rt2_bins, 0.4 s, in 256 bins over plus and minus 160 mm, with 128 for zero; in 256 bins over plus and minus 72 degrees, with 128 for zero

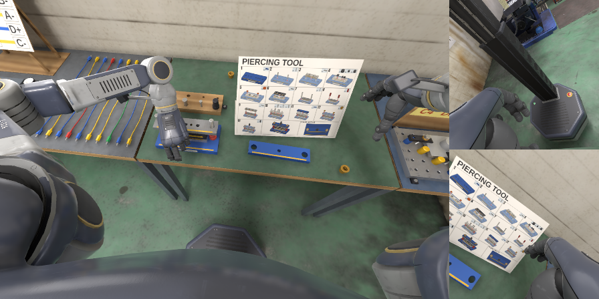R 432 -301 325, 0 0 -100, 100 0 0, 96, tips 15 -12 123, 21 106 124, 4 106 125, -13 107 122, -28 104 102. L 364 208 148, 0 0 -100, 93 38 0, 43, tips 15 -18 124, 24 -76 125, 6 -76 125, -10 -40 66, -21 -39 59. Base. Head 8 62. Camera 98 8 693, 46 7 -88, 14 -99 0

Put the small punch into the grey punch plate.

0 128 128 128 128 128 128 0 128 128 128 128 128 128 128 128 128 128 128 128 128 128 128 191 124 123 128 128 188 149 128 128 128 128 129 128 128 128 128 128 128 129 128 128 128 128 128 128 128 128
